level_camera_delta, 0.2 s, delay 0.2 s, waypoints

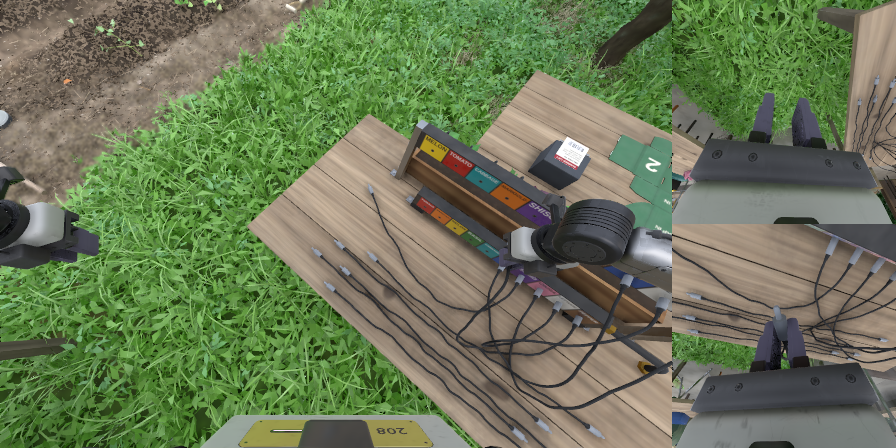R 372 505 117, -1 100 0, 97 1 -24, 12. L -450 408 114, 0 100 0, 94 0 34, 25. Base. Head 0 69. Camera 741, 0 93 36, 100 0 0

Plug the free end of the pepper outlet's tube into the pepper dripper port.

R551485472500518500488 L500499499500500500500 B500500500 E500500
